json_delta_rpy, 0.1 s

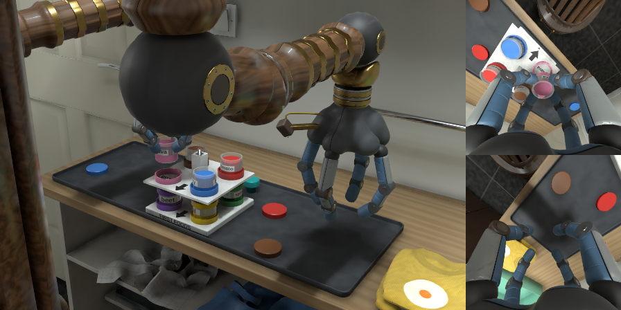R 483 -280 123, 0 0 -100, 100 -8 0, 61, tips 0 -40 179, 41 0 179, 0 41 179, -41 0 179. L 475 91 162, 0 0 -100, -100 9 0, 40, tips 0 29 178, 30 0 177, 0 -31 178, -30 0 178. Base. Camera -342 -539 571, 80 46 -39, 50 -86 1

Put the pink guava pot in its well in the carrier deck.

{"right": {"grip": 0.32}, "left": {"position": {"x": -1.2, "y": -0.9, "z": 0.1}, "grip": 0.13}}
